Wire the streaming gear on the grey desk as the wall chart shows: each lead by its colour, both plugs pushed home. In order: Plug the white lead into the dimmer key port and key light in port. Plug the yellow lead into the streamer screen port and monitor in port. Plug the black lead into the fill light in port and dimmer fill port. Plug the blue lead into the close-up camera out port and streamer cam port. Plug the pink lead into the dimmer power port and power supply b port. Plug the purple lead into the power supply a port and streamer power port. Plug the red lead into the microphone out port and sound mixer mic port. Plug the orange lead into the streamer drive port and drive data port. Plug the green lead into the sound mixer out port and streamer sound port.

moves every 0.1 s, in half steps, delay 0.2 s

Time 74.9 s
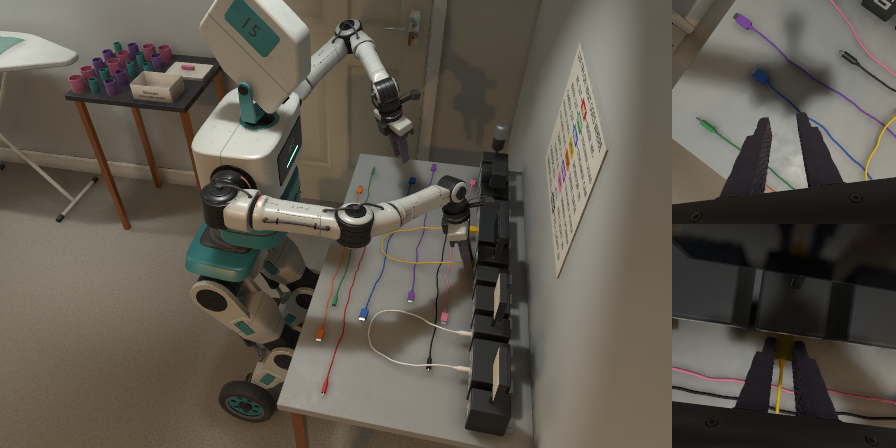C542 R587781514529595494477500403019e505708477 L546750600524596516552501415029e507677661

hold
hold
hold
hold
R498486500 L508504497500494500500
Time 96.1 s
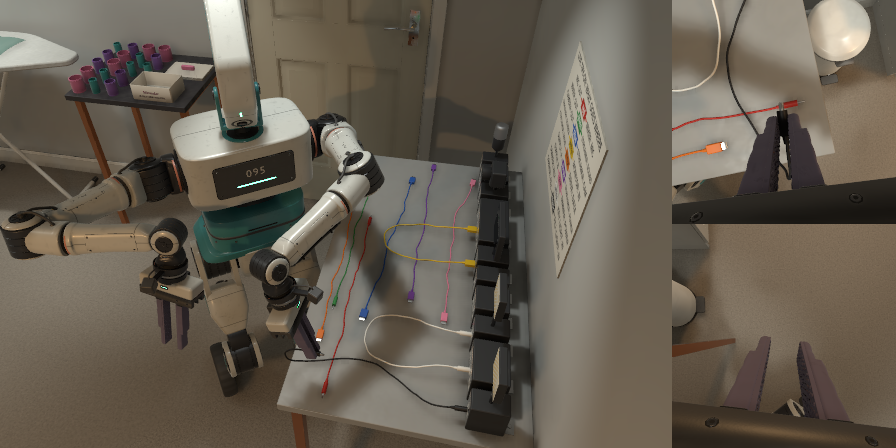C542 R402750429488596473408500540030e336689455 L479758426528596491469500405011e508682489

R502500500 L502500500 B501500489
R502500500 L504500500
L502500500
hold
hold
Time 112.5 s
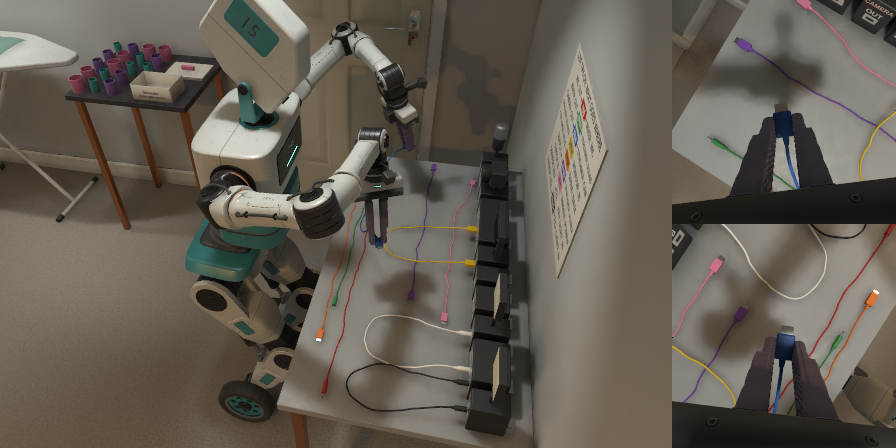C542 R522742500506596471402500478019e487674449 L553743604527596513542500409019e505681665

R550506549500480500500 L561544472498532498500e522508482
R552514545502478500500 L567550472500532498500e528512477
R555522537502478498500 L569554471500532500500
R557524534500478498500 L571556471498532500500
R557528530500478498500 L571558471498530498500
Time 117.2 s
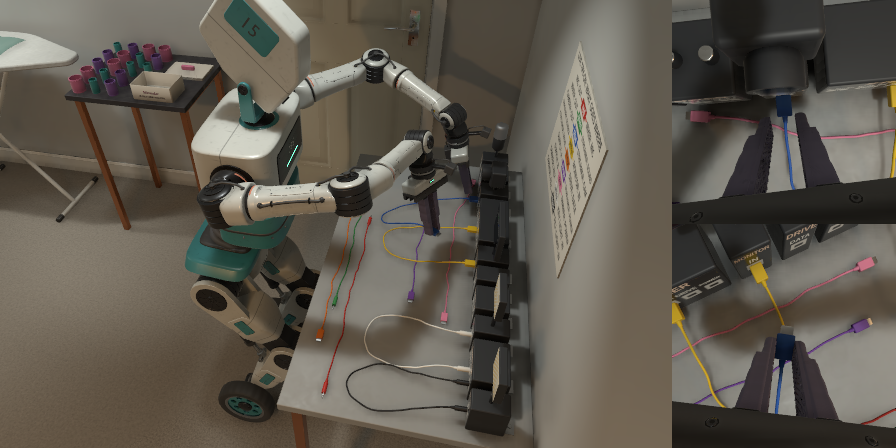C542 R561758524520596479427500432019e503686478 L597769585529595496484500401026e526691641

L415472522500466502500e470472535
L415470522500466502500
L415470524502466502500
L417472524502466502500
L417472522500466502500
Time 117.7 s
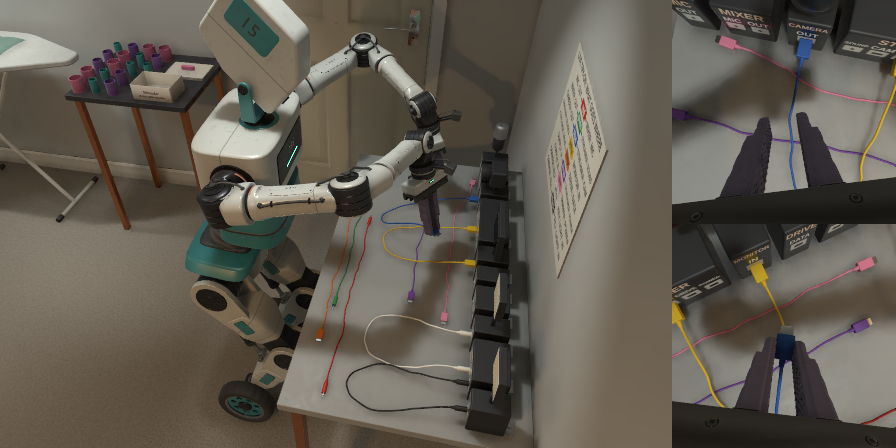C542 R561758524520596479427500432019e503686478 L575760592530595504515500401029e517684653

L418472520500466502500
L424474521500468502500e478484518
L438478518500474502500
L454484514500482504500
L477494506
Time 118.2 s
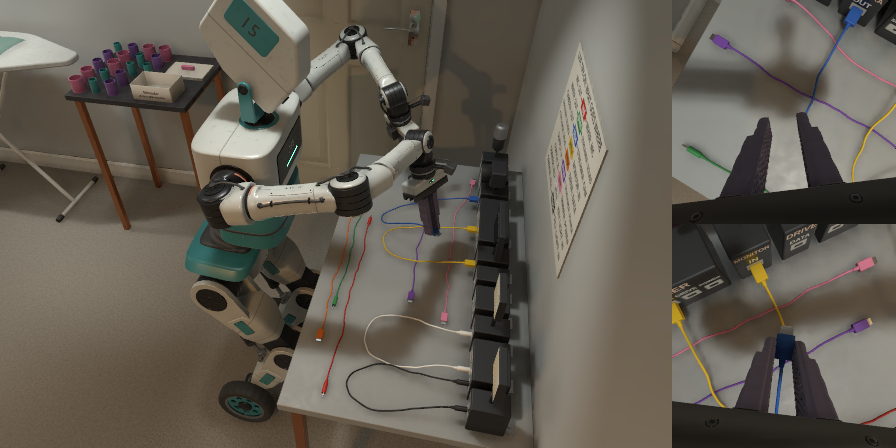C542 R561758524520596479427500432019e503686478 L553752598528595513545499411029e510681660

L494498501502498502500
hold
hold
B500500501
B500500508
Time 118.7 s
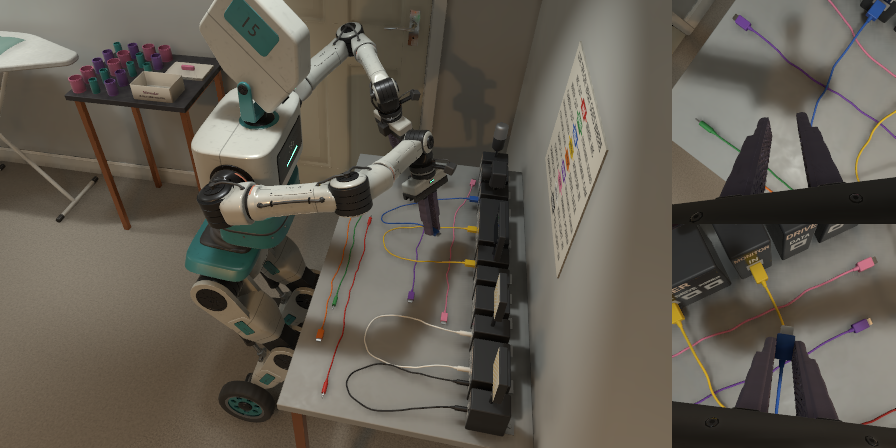C542 R561758524520596479427500432019e503686478 L547750600525596516552500415029e508680661

B500500522
R500500502 B500500538
R500500504 B500500552
L500500502 B500500561
R500498502 L498500502500498500500 B500500566
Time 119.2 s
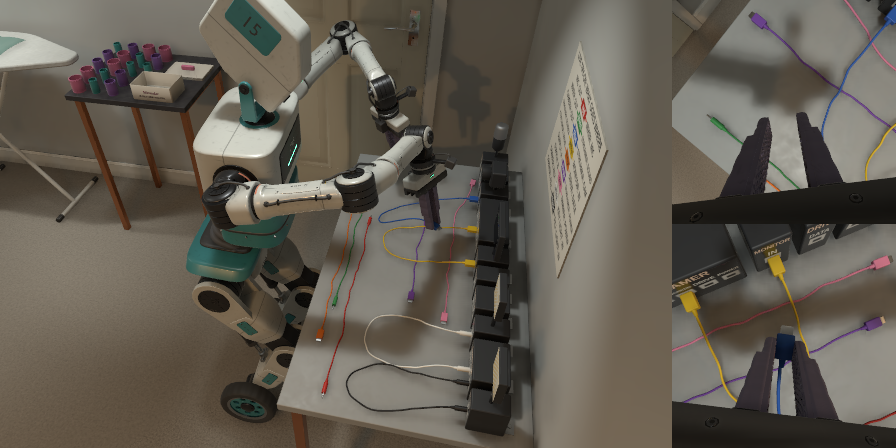C542 R562758533521596480431500428019e508686483 L543750607524596517558501418029e502680666

L498500502 B500500568
B500500566
R500500500 B500500559
B500500548
L502500498 B500500535
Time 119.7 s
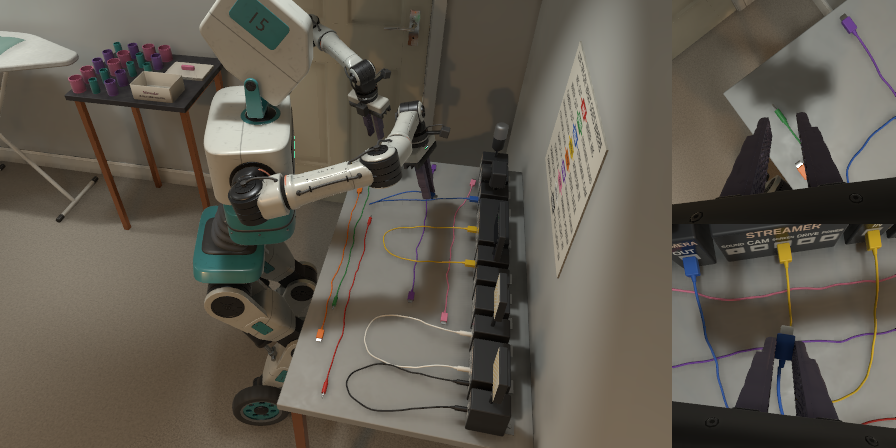C542 R563758567525596486451500413019e522686505 L526750634519596523577500436029e471680680

R500500498 B500500519
hold
R502500496 L502500498
hold
hold
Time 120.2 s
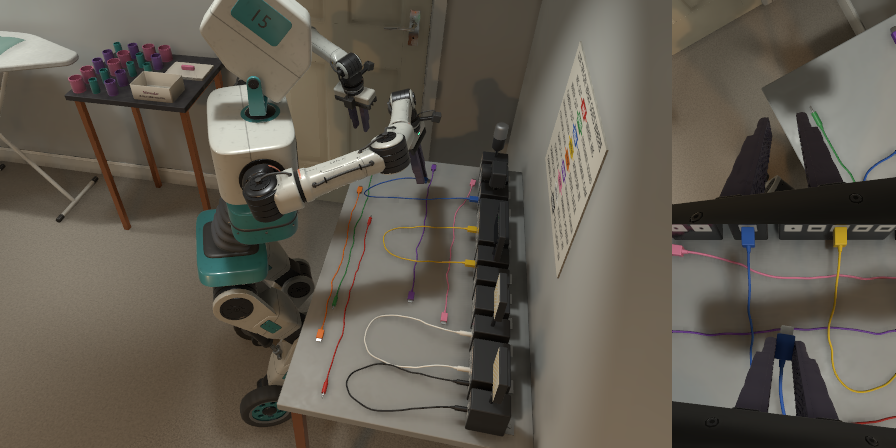C542 R561758581527596489461500408019e527686516 L517750644516596525583500445029e457680684

hold
R517510486500496500500
R537522469500492500500
R552530459500490500500
R559534453500490500500
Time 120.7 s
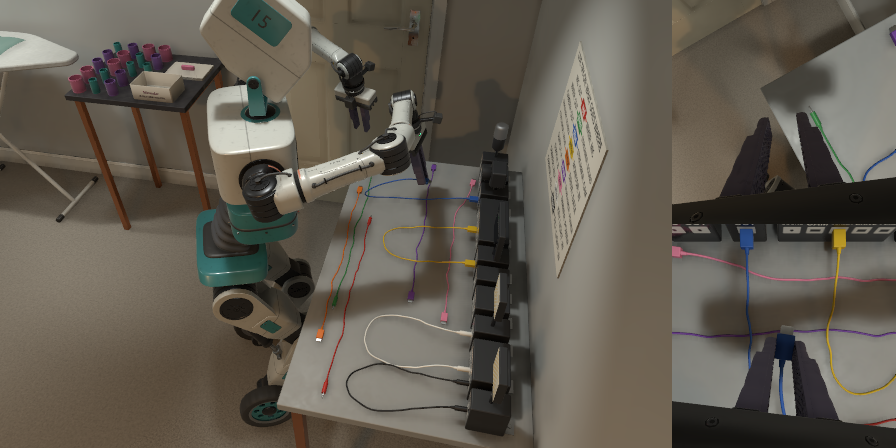C542 R562759580527596489462500407019e528686514 L517750644516596525583500445029e457680684

R561536450500488500500
R561538448500488500500
R561538454500490498500
R556536459500490498500
R547536470
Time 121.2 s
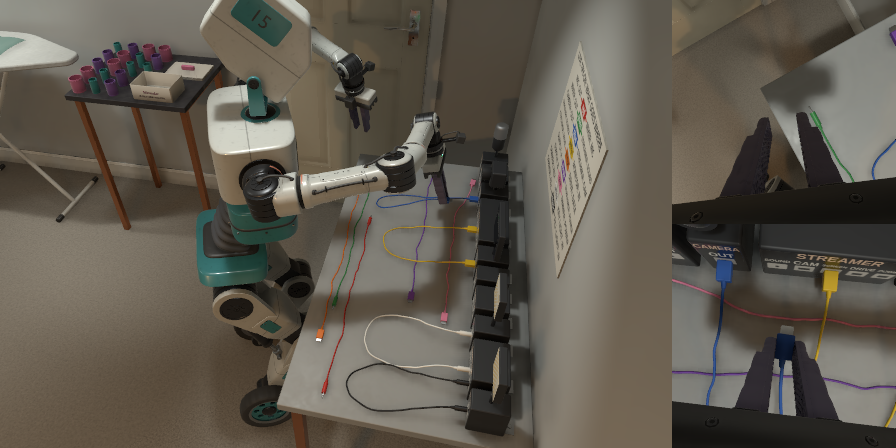C542 R578769567528596492472500404019e530692504 L517750644516596525583500445029e457680684

R538534482500496500500
R531532491
R525526494
R512514497
hold
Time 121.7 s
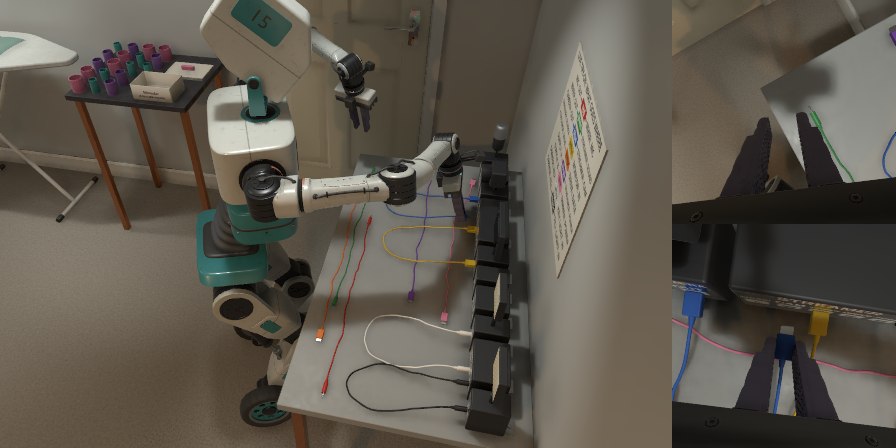C542 R590778559528596493478500403019e531699502 L517750644516596525583500445029e457680684

R500500500
hold
hold
R506500499
R512500497500502500500
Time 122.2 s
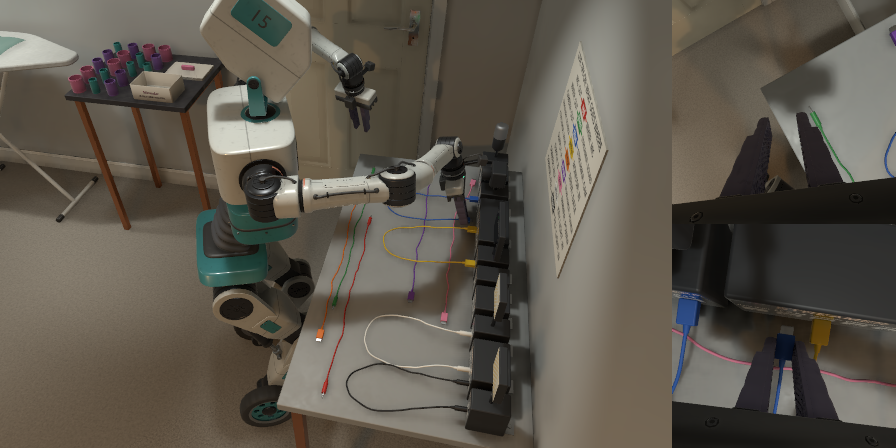C542 R592780559529596493478500403019e531701503 L517750644516596525583501445029e457680684

R514500497
R512500499
R512500499
R514500497
R518498496498500496500
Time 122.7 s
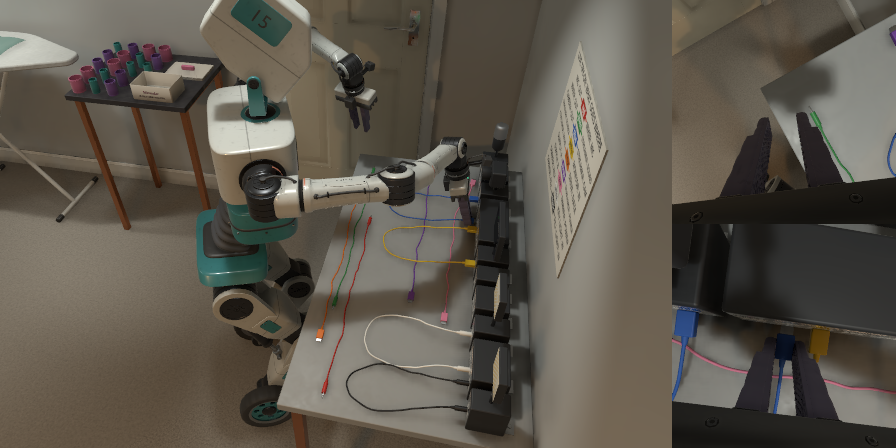C542 R595780558528596493477500403019e531701504 L517750644516596525583501445029e457680684

R523498492
R531498491499500492500
R535498491
R529498493
R527498493
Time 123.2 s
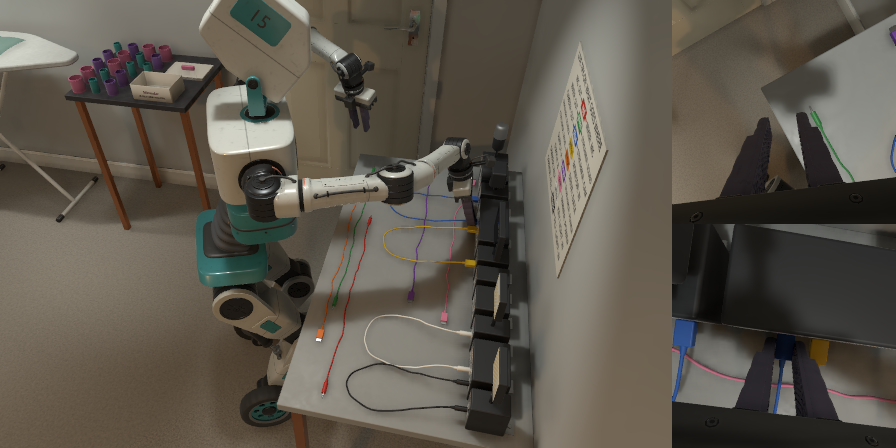C542 R598781558528596493477499403019e531702506 L517750644516596525583500445029e457680684

R517498496501500492500
R506498497501500494500
R502498498500500496500
R498498500500500498500
hold
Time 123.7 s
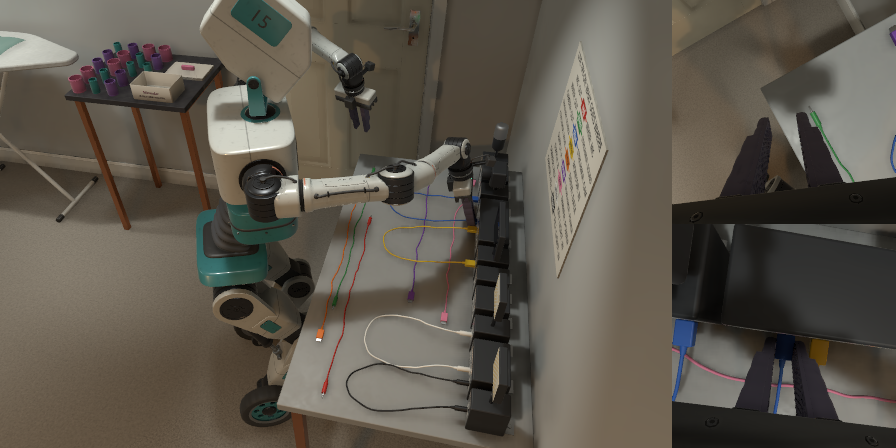C542 R598781558528596493477499403019e531702506 L517750644516596525583501445029e457680684

R498498500
hold
hold
R498498500500500500510
R498498500500500500507
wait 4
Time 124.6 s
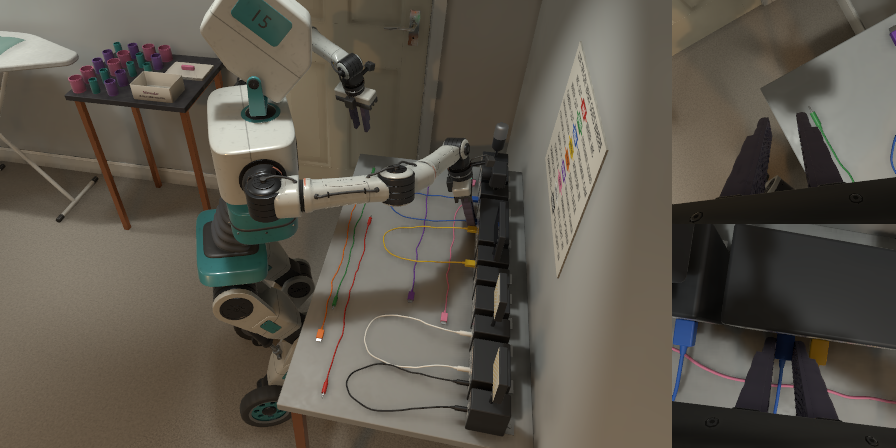C542 R597781558529595493477500403026e531702505 L517750644516596525583501445029e457680684

R498488502
R494464501500502502500
R478448500500504502500
R456444496500506500500
R434450492500508500500
